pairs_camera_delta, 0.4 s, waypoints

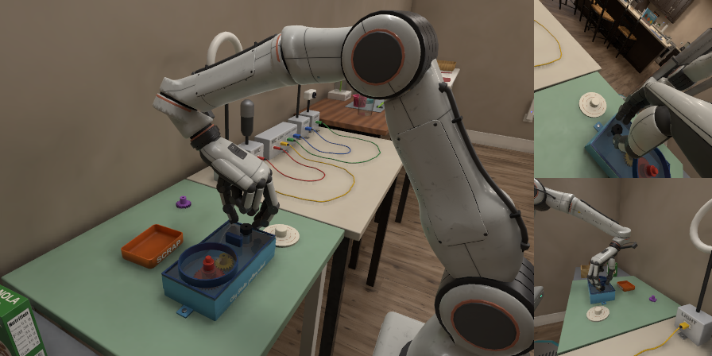R -47 89 804, -3 90 43, 97 12 -19, 32, tips 18 39 176, 34 91 178, 10 94 178, -13 59 82, -32 58 74. Camera 527, 4 -90 -43

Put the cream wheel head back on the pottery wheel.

position x=+43 y=-7 z=+30 rotation rx=+1.4 ry=-12.2 rz=-6.2 grip=+3 thumb thumb_x=+2 thumb_y=+0 thumb_z=+0 index index_x=-1 index_y=+3 index_z=+0 middle middle_x=-1 middle_y=+1 middle_z=+0 ring ring_x=-1 ring_y=-1 ring_z=+9 little little_x=+2 little_y=-3 little_z=+6
